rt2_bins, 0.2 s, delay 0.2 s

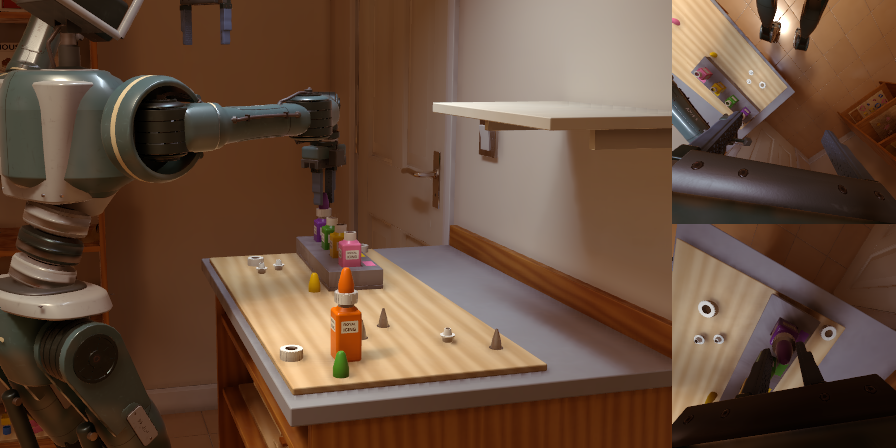R 601 -112 1008, 0 1 -100, 100 9 0, 33. L 412 60 1359, 0 0 -100, 0 100 0, 110. Base. Camera -931 -1433 1320, 75 63 -18, 64 -77 0

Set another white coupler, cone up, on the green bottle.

0 122 118 149 128 128 128 162 128 128 128 128 128 128 0 128 128 128
